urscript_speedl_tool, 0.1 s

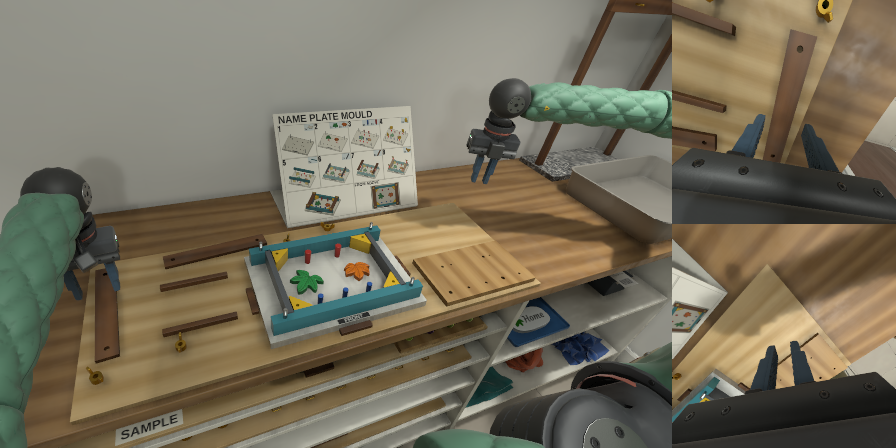R 422 467 859, 0 100 0, 99 0 -13, 19. L -401 567 495, 0 100 0, -90 0 -44, 52. Camera 647, 6 60 80, 100 -9 0

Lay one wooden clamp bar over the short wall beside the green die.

speedl(in_tool([-0.001, -0.003, 0.000, 0.00, 0.00, 0.00]), a=5) # right
rq_move(210) # right
speedl(in_tool([0.003, 0.001, 0.034, 0.00, 0.00, 0.00]), a=5) # left
rq_move(135) # left
